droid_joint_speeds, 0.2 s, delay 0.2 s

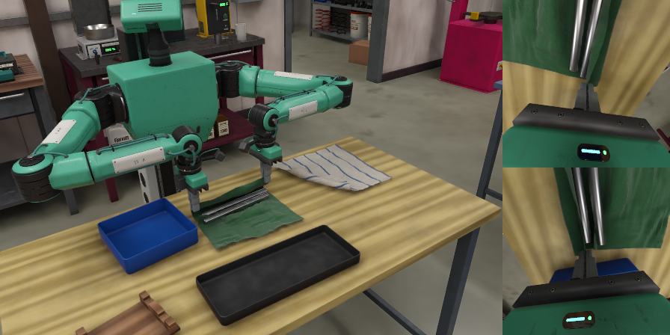R joints 86 36 -86 119 88 -93 -10, 475 -105 49, 0 0 -100, 100 6 0, 2. L joints 85 44 -85 124 87 -94 -6, 460 152 49, 1 0 -100, -100 -7 -1, 2. Torso joints 502. Base. Camera 1462 -489 736, -76 44 -48, 53 85 -4

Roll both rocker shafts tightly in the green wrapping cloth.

[0.01, -0.02, 0.03, -0.30, 0.01, -0.02, -0.27, 1.00, 0.02, -0.08, 0.02, -0.31, 0.01, -0.02, -0.23, 1.00, 0.000, 0.000, 0.000, 0.00]
